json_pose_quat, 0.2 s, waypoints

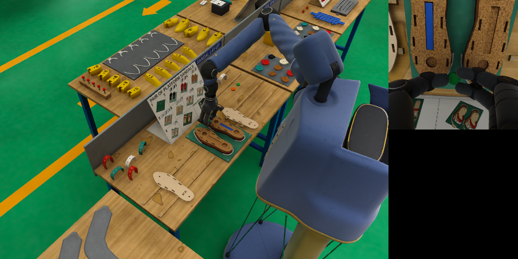R 583 -293 73, 0 0 -100, 17 99 0, 11, tips 0 -19 159, 15 14 160, -15 15 160. Base. Camera 52 930 1484, 30 -59 -74, -89 -46 0
{"arm": {"position": [0.583, -0.293, 0.073], "rotation": [0.002, -0.084, -0.996, 0.001], "gripper": 0.011, "thumb": [0.000, -0.019, 0.159], "index": [0.015, 0.014, 0.160], "middle": [-0.015, 0.015, 0.160]}, "base": [0.000, 0.000, 0.000]}

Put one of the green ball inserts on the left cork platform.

{"arm": {"position": [0.578, -0.247, 0.069], "rotation": [0.003, -0.084, -0.996, -0.002], "gripper": 0.008, "thumb": [0.000, -0.017, 0.158], "middle": [-0.015, 0.013, 0.159]}}
